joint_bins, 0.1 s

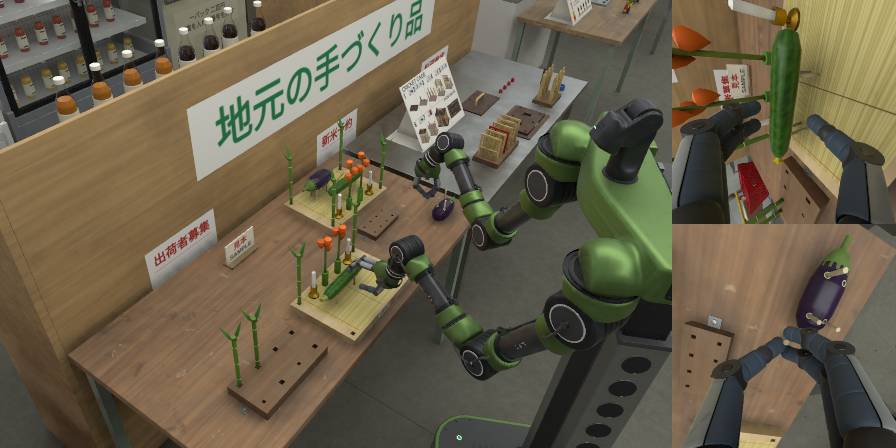R joints 61 25 95 29 -98 126, 374 -684 117, -10 -7 -99, -99 -2 10, 0, tips 0 -7 144, 12 8 146, -12 3 145. L joints -47 23 90 -7 -99 19, 563 -213 117, 75 -34 -57, -50 26 -82, 51, tips 0 34 145, 12 -33 146, -12 -33 147. Torso joints 593. Base. Camera 466 1050 1372, 10 -76 -64, -99 -16 3

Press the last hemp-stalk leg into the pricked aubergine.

137 130 126 131 124 121 0 128 128 128 128 128 128 128 128 128 128 128 128 128 128 128 104 128 128 128 128 128 128 128 128 128 128 128 128 128
